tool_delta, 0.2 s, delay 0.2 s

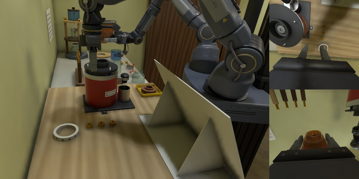R -164 208 1091, -85 0 -53, 53 0 -85, 79. L -141 237 694, 0 100 0, 29 0 -96, 41. Base. Camera 470, 3 42 91, 100 -7 0

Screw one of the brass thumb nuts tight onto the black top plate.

R500500500500500500498 L481551584500500500500 B500500500
